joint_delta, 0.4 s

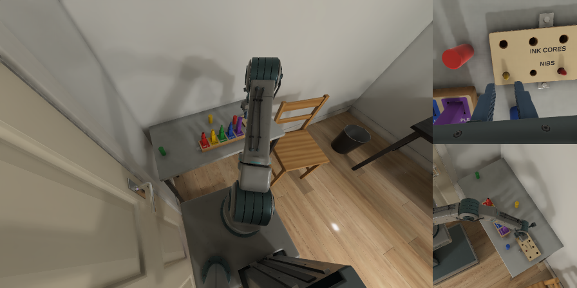R joints 26 53 -5 80 6 47 -37, 587 -297 83, -1 0 -100, 7 -100 0, 26. Torso joints 595. Base. Head -19 55. Camera -8 126 775, 54 -18 -82, -32 -95 0

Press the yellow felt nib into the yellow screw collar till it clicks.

R500509501503500486500500 B500500500
